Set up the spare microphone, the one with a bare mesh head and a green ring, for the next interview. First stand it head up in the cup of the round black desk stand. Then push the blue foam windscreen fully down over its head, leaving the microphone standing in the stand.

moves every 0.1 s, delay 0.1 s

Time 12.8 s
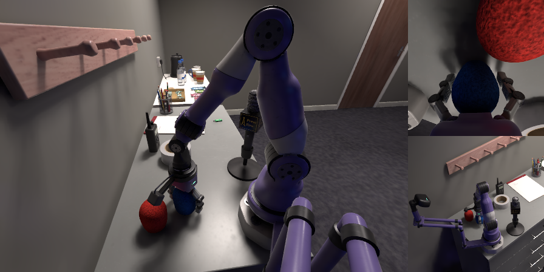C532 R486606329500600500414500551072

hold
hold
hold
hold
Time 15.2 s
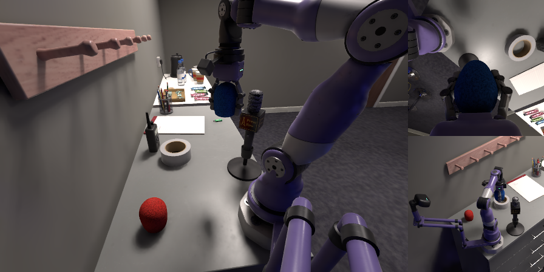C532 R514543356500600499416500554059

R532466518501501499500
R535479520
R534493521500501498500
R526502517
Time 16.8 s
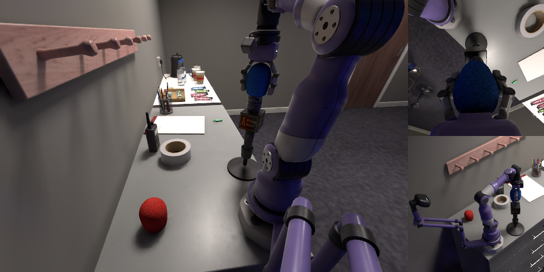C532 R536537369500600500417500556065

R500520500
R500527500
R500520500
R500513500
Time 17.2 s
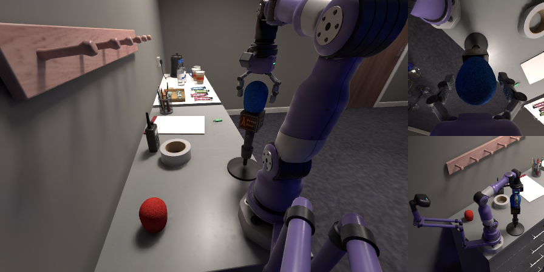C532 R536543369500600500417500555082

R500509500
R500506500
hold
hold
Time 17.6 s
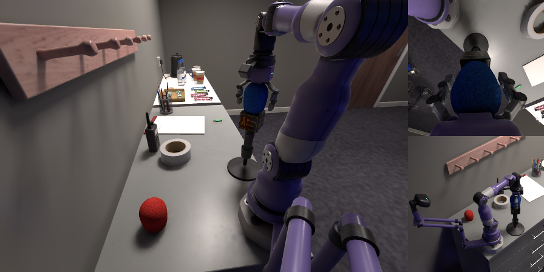C532 R536549369500600500417500556082

R500496500
R500489499
R500477500
R500468500501500500500
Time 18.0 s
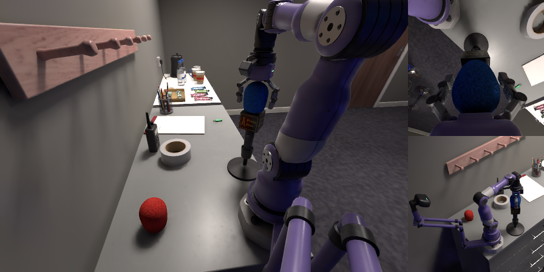C532 R536547369500600500417500556082

R500462501503501500500
R500459501504500500500
R500460500504500501500
R500465500505500501500
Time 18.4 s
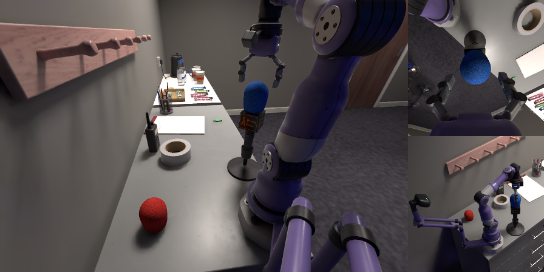C532 R536533369500600503417498556082

R500475501504500500500
R500484501503500500500
R500492500
hold
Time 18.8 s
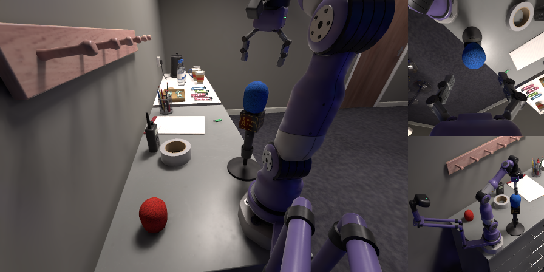C532 R536519370499599510417494555082

hold
hold
hold
hold
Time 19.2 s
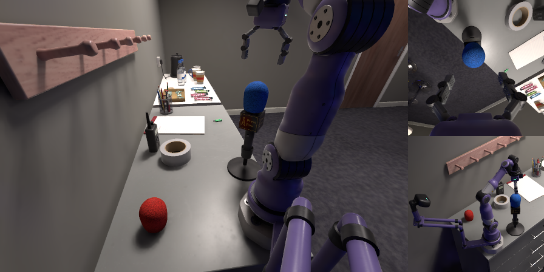C532 R536518369499599511417493555082

hold
hold
hold
hold
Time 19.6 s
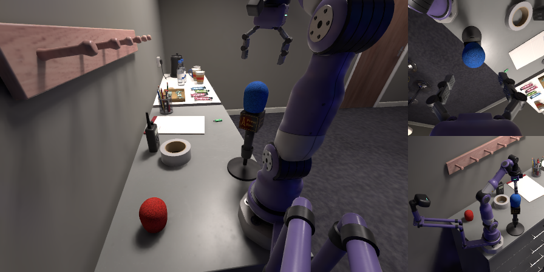C532 R536518369499599511417493555082

done
